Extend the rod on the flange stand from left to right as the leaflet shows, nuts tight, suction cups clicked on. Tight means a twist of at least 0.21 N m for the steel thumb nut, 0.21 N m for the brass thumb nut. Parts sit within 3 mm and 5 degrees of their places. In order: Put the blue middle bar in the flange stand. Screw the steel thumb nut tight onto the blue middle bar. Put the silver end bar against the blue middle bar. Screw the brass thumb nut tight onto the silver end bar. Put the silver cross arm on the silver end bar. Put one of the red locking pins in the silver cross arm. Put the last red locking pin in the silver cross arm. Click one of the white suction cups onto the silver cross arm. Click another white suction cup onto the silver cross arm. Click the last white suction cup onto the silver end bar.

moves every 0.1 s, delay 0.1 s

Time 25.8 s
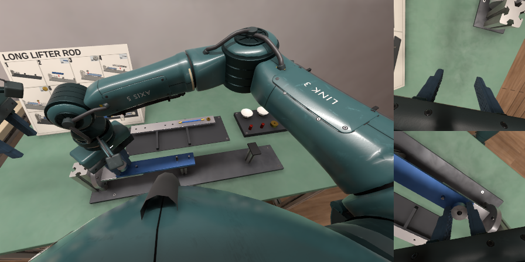C550 R450596300500600501428501430026e522531314 L392580306500600500516500401057e366525235 E490550

R501500501500552500500
R501500501500553499500
R501500501500553500500
R501500501500552500500
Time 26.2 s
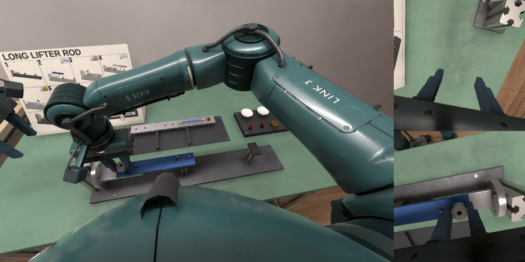C550 R450596300500600501400500500026e522530314 L392580306500600500516500401057e366525235 E490550

R501501501500552499500
R501501501500553500500
R501501501500553500500e500493499
R501501501500552500500
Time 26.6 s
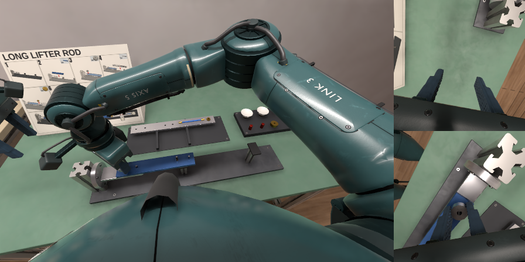C550 R450596300500600501429499570026e521528314 L392580306500600500516500401057e366525235 E490550

R501501501500553500500
R501501501500553500500
R501501501500552500500
R501501501499552500500
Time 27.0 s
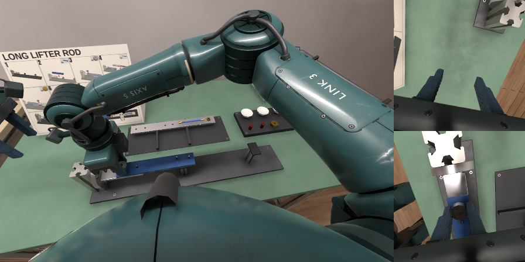C550 R450596300500600501498499600026e521525313 L392580306500600500516500401057e366525235 E490550

R502501501500553500500
R502501501500553500500
R502501501500553500500e499492498
R502501501500552500500
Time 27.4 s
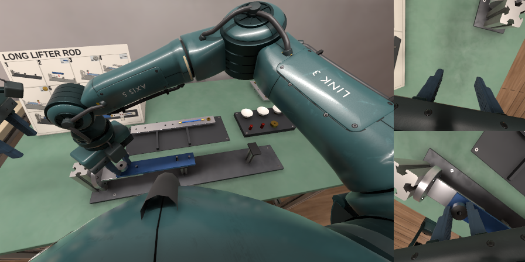C550 R450596300500600501569499572026e521522312 L392580306500600500516500401057e366525235 E490550

R502501501500552500500
R502501501500553500500
R502501501500553500500e498489496
R502502501500553500500
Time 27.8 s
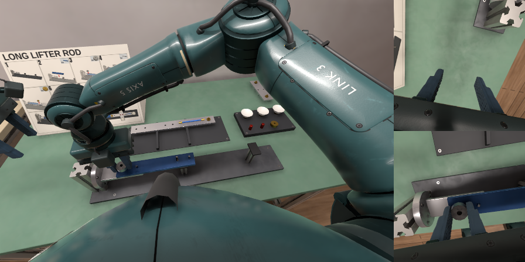C550 R450596300500600501600500494026e520519311 L392580306500600500516500401057e366525235 E490550

R502502501500552500500
R502502501500552500500
R502502501500553500500
R502502501500549500500
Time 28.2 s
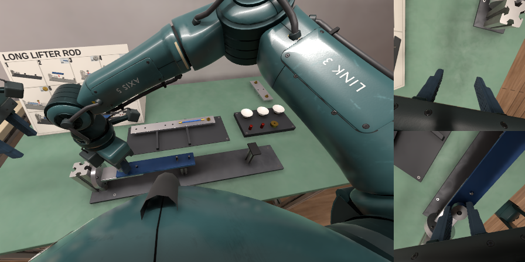C550 R449596300500600501567501426026e518514309 L392580306500600500516500401057e366525235 E490550

R502502501500531500500
hold
R502502501500502499500
hold
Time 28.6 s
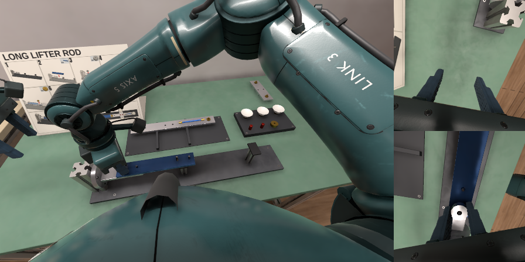C550 R449596300500600501552501415026e518513308 L392580306500600500516500401057e366525235 E490550

hold
R500500500500500500500
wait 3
R500500500500500500514
R500500500500500500511
hold
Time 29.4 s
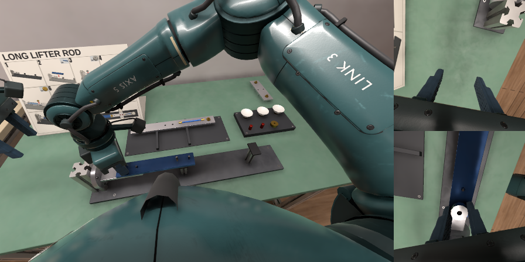C550 R449596300500600501552501415037e518513308 L392580306500600500516500401057e366525235 E490550

R500500500
R500500500500498500500
R501501500500482500500
R501501500500462500500
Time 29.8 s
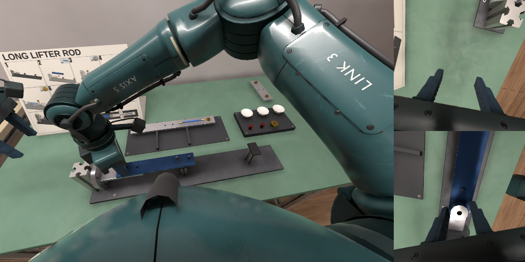C550 R450597300500600501567501426037e518513308 L392580306500600500516500401057e366525235 E490550

R501501500500451500500
R500501500500448500500
R500500500500447500500
R500500500500447500500
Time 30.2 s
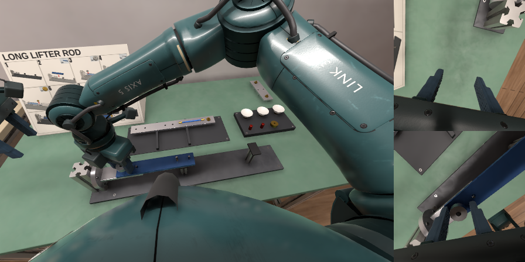C550 R450597300500600501600500494037e520518310 L392580306500600500516500401057e366525235 E490550

R500500500500447500500
R500500500500447500500
R499500500500447500500
R500500500500448500500
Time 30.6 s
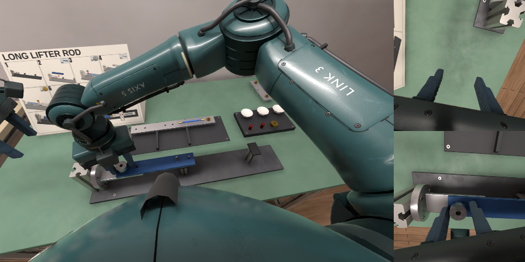C550 R450597300500600501581499559037e520522312 L392580306500600500516500401057e366525235 E490550

R500500500500448500500
R500500500500447500500
R499500500500447501500
R500500500500447500500
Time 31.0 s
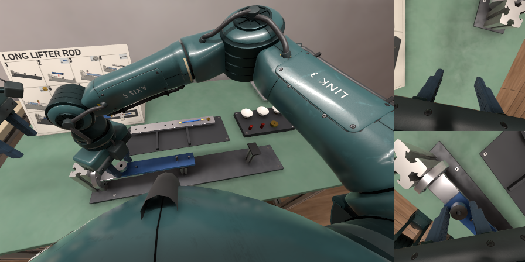C550 R450597300500600501505499600037e521525313 L392580306500600500516500401057e366525235 E490550

R501500500500447500500
R500500500500448500500
R500500500500448500500
R500500500500447500500
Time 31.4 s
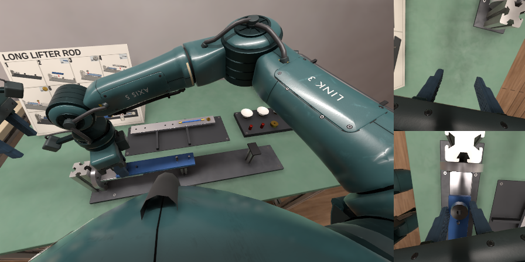C550 R450597300500600501433500575037e521528314 L392580306500600500516500401057e366525235 E490550

R500500500500447500500
R500500500500447500500
R499500500500448500500
R499500500500448500500
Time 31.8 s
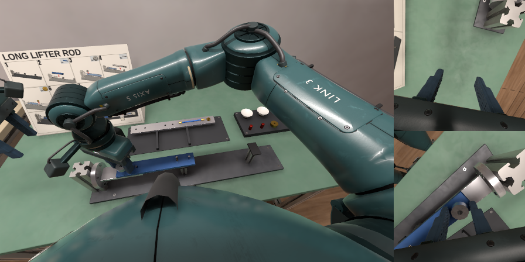C550 R450597300500600501400500506037e522530314 L392580306500600500516500401057e366525235 E490550

R500500500500447500500
R500500500500447500500
R500500500500447500500
R500500500500447500500
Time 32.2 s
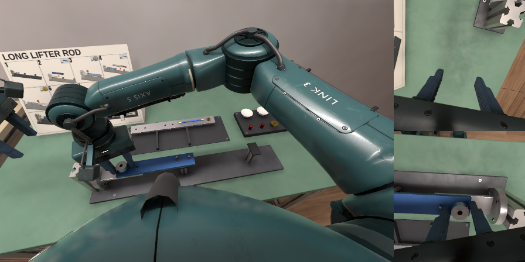C550 R450597300500600501426501433037e522532314 L392580306500600500516500401057e366525235 E490550

R500500500500447500500
R500500500500449500500
R500500500501465500500
R500500500501486500500
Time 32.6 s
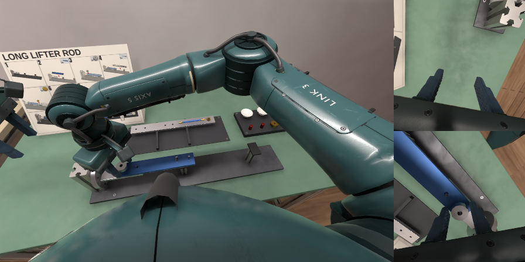C550 R450597300500600501477501403037e522533314 L392580306500600500516500401057e366525235 E490550

hold
hold
R500500500500500500463
hold
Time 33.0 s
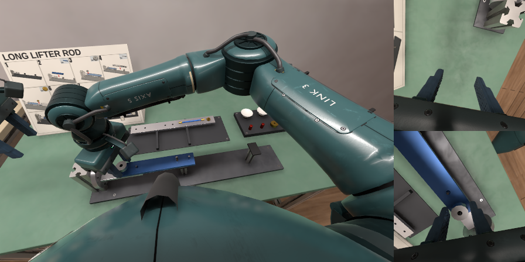C550 R450597300500600501478501403028e522533314 L392580306500600500516500401057e366525235 E490550

hold
hold
R500500500500509500500
R500500500500529500500
